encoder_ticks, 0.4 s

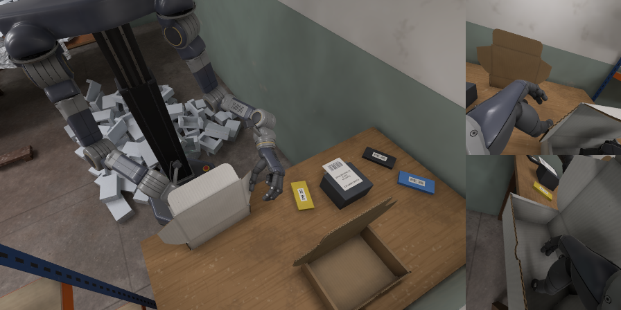R joints -4 30 -25 70 28 -64 -30, 535 30 857, 3 -2 -100, 59 81 0, 61, tips 15 10 124, 24 86 125, 6 86 125, -10 41 65, -21 39 59. L joints 40 20 -28 85 56 -48 11, 608 204 987, 38 -74 -56, -92 -34 -18, 42, tips 14 -19 124, 24 -76 125, 6 -77 126, -10 -41 67, -22 -40 59. Torso joints 651. Base. Camera 913 18 1643, -57 22 -79, 45 89 -8
2000,2391,1765,2849,2366,1320,1710,61,15,10,124,24,86,125,6,86,125,-10,41,65,-21,39,59,2502,2276,1727,3020,2689,1507,2168,42,14,-19,124,24,-76,125,6,-77,126,-10,-41,67,-22,-40,59,651,0,0,2048

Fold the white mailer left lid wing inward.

2005,2377,1766,2836,2371,1340,1693,64,15,7,125,23,86,125,6,86,125,-10,41,64,-21,39,59,2450,2243,1709,3063,2604,1545,2250,45,16,-16,124,24,-76,125,6,-77,126,-10,-40,66,-22,-40,60,651,0,0,2048
